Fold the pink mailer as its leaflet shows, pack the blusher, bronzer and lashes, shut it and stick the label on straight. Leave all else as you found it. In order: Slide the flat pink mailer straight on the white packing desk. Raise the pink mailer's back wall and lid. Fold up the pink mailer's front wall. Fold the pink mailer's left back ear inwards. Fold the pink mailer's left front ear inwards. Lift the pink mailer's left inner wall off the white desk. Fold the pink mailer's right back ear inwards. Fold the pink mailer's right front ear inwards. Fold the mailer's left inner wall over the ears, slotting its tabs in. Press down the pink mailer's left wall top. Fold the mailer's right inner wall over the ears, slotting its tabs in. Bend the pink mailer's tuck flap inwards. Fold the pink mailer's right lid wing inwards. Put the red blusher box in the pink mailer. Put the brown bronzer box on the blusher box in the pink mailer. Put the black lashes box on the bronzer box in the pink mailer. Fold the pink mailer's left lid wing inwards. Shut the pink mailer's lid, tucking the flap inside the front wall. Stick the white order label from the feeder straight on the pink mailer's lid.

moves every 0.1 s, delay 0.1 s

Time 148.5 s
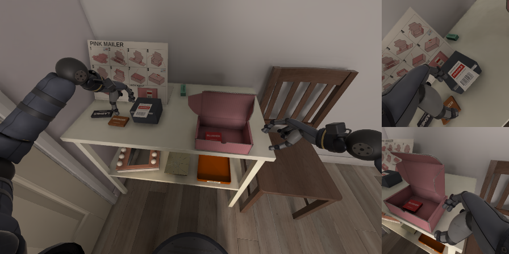C547 R569603331438578510500487599056t515512624i524582625m506582625r490540566l478539560e636575230 L426598372499600501466500406075t515498624i524408625m506408625r490460566l478461559e381580285 E506547

L466534512499486500500e495504490
L481541507500493500500e496507490
L493525503500497500500
hold
hold
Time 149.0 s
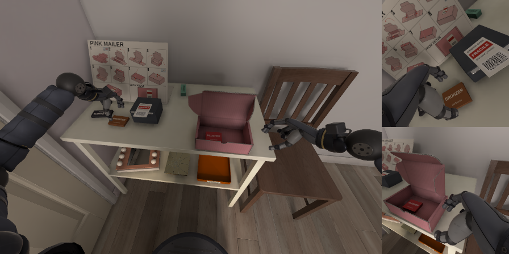C547 R569602331438578510500487599056t515512624i524582625m506582625r490540566l478539560e636575230 L413612376500600499484499401075t515498624i523408625m506408625r490460566l478461559e379582281 E506547

hold
hold
L496511500t500498500i500503500m500503500
L493521500t500496500i500502500m500502500r500500499
L493524499t500492500i500504500m500504500r500500498l500500498
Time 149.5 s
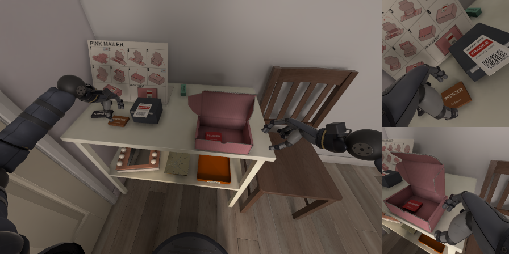C547 R569602331438578510499487599056t515512624i524582625m506582625r490540566l478539560e635575230 L412615376500600499484499401073t515497624i523410625m506410625r490460566l478461559e379582281 E506547

L495521500t500498500i500501500m500501500r500501500l500501500
L498518500t500501500r500500501
L500516499r500500501l501500501
L500509500
L500503500
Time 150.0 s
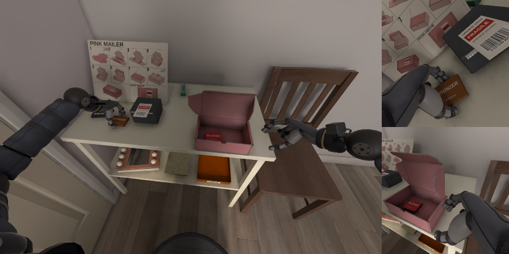C547 R569602331438578510500487599056t515512624i524582625m506582625r490540566l478539560e636575230 L411625376500600499484499401068t515495624i523411625m506412625r490460566l479461559e379585278 E506547

hold
hold
Lt500495500i500505500m500505501
hold
Li500505500
L500503499t500496500i500505500m500505500
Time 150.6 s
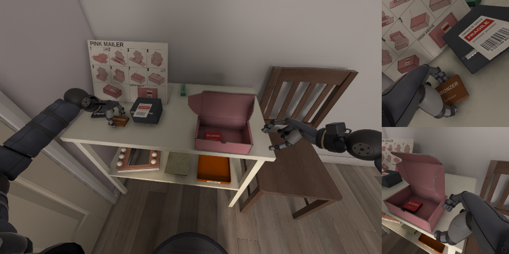C547 R569602331438578510500487599056t515512624i524582625m506582625r490540566l478539560e635575230 L411625377500600500484500401061t515491624i523416625m506414625r490460566l479461559e379586278 E506547

Lt500496500i500505500m500505500
Lt500496500i500505500m500505500
Lt500501500i500499500m500505500
Li500499500m500505500
Lm500505500
Lm500505500
Lt500499500i500501500m500501500
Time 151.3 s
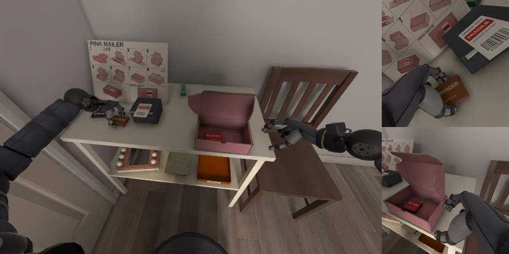C547 R569602331438578510500487599056t515512624i524582625m506582625r490540566l478539560e635575230 L411625377500600500484500401057t515490624i524418625m506418625r490460566l479461559e379586278 E506547

Lt500493500i500503500m500502500r500500499l500500499
Lt500488499i500505499m500504499r500500497l500500497
Lt501486499i500506500m500506499
L501493499m500507499r500500497l501500497
L503476498t501487499i499508500m500509499r500500497
L507458498i499508499r500500497l501499498
L512447497r500500497l500500498
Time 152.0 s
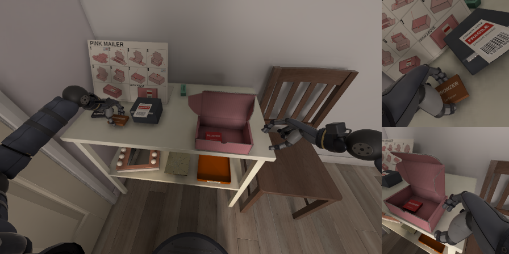C547 R569602331438578510499487599056t515512624i524582625m506582625r490540566l478539560e636575230 L411620376500600499484499401053t515487625i524420626m507419625r490460562l479461556e379584279 E506547

L524453493501501500500
L539470488501502500500i500506499m499507499r500499497l500500498
L549487485501503500500
L554496484502504499500
L556501483502503499500r500499498l500499499
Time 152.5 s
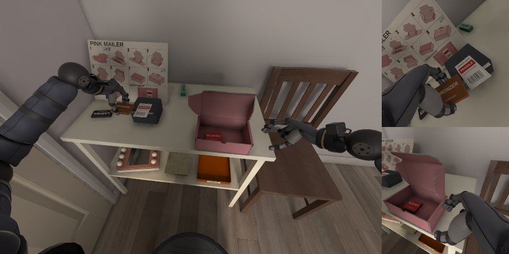C547 R569602331438578510499487599056t515512624i524582625m506582625r490540566l478539560e636575230 L425601372500600501482501402053t515488625i524420625m506420625r490460558l479460553e381581285 E506547

L556503482502503500500
L556502483502504499500
L556502483502504499500m500507499r499498499l500499499
L555501483502503499500e527509519
L555501483502503499500e530508520
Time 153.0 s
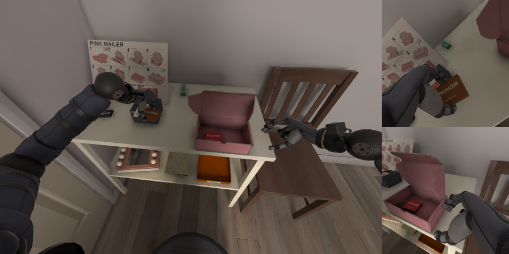C547 R569602331438578510499487599056t515512624i524582625m506582625r490540566l478539560e636575230 L459602362502600505475505403053t515488625i524420625m506420625r490458556l478459551e392588293 E506547

L555502483502503499500
L556502482502503500500
L556501482502503500500
L555500482502502499500
L555499482502500499500
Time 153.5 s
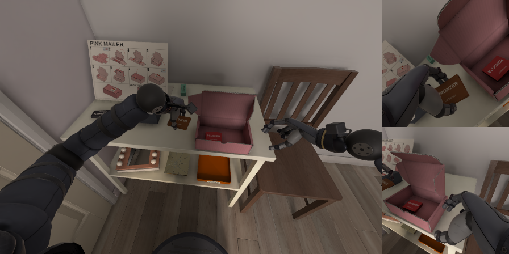C547 R569602331438578510500487599056t515512624i524582625m506582625r490540566l478539560e636575230 L490603353503600509470510405053t515488625i524420625m506420625r490457556l478458551e412593304 E506547

L555499482502500499500
L542499486
L519500493501500500500
hold
hold
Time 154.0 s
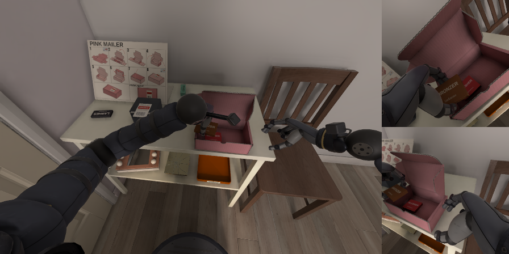C547 R568603331438578510499487599056t515512624i524582625m506582625r490540566l478539560e635575230 L513602345504599512469513406053t515488625i524420625m506420625r490457556l478458551e432595309 E506547

L499500500
hold
L503501500e501497502
L515507502500498500500
L526513505499496500500t500486499i499506500
